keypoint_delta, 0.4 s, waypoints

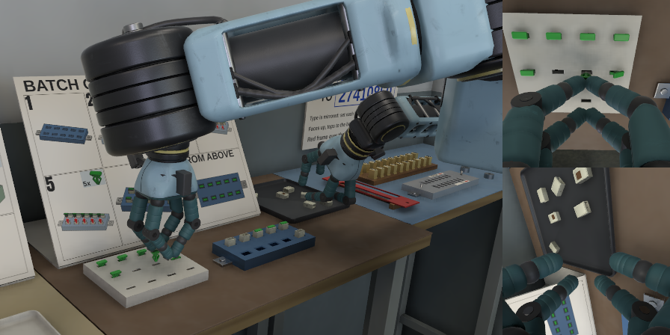R 150 321 1021, -37 76 53, 40 65 -64, 37, tips 19 -26 111, 19 27 111, -19 16 131, -19 -16 131. L -101 340 742, 0 100 0, 72 0 69, 0, tips 19 7 131, 19 -8 131, -19 -6 130, -19 6 130. Base. Camera 394, 2 27 96, 100 -8 0

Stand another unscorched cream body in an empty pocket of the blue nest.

R482489557578550480502512460t500500500i500499499m500500500r500500500 L515480513501501500501501500t500492496i500512494m500511494r500489494 B500500500
